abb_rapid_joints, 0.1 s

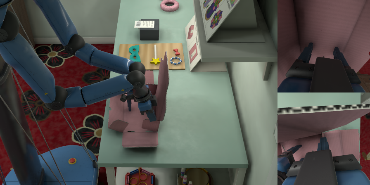R joints -12 13 90 -3 -87 12, 568 -127 91, 28 0 -96, 0 -100 0, 0. L joints -25 19 70 0 -88 -65, 502 17 15, 0 0 -100, -100 1 0, 72. Torso joints 770. Base. Camera 580 -1298 1279, -4 75 -66, 100 3 -3
T_ROB_R: MoveAbsJ [-11.7,13.1,89.7,-3.3,-86.7,11.7], vmax, fine, tool0;
T_ROB_R: g_MoveTo 0.0;
T_ROB_L: MoveAbsJ [-25.1,18.8,69.6,0.1,-88.5,-65.5], vmax, fine, tool0;
T_ROB_L: g_MoveTo 71.8;
Set_torso [770.5];
Set_base [0.0,0.0,0.0];

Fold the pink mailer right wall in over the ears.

T_ROB_R: MoveAbsJ [-12.3,10.1,91.9,-3.3,-85.8,12.2], vmax, fine, tool0;
T_ROB_L: MoveAbsJ [-25.0,18.9,67.9,0.0,-86.9,-65.3], vmax, fine, tool0;
T_ROB_L: g_MoveTo 72.1;
Set_base [0.2,-0.1,0.0];
